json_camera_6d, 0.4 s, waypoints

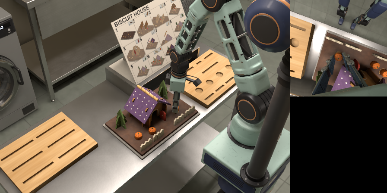R 134 38 1585, -1 72 70, -18 68 -71, 31. Base. Camera 1196, 0 -71 -70
{"arm": {"position": [0.134, 0.038, 1.585], "rotation": [0.984, 0.130, -0.119, -0.176, 0.684, -0.708], "gripper": 0.031}, "base": [0.000, 0.000, 0.000]}

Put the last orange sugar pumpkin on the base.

{"arm": {"position": [0.134, 0.043, 1.590], "rotation": [0.984, 0.124, -0.125, -0.176, 0.685, -0.707], "gripper": 0.028}, "base": [0.000, 0.000, 0.000]}
